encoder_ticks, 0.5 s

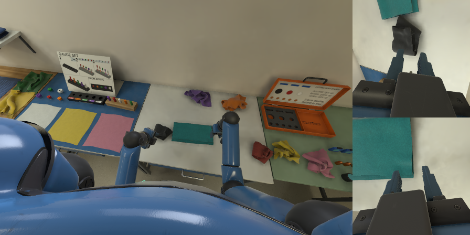R joints -4 7 100 4 -104 -5, 482 -173 867, 4 8 -100, 18 -98 -7, 43. L joints 2 -24 136 10 -83 -109, 379 187 934, 48 -16 -86, -82 27 -50, 30. Torso joints 727. Base. Head 10 58. Camera 98 12 1638, 52 9 -85, 17 -98 0
2006,2123,3185,2097,868,1989,43,2071,1770,3596,2162,1103,810,30,727,0,0,2048,2161,2708

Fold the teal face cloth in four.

1997,2155,3131,2101,879,2019,43,2071,1771,3593,2162,1104,810,30,727,0,0,2048,2163,2708
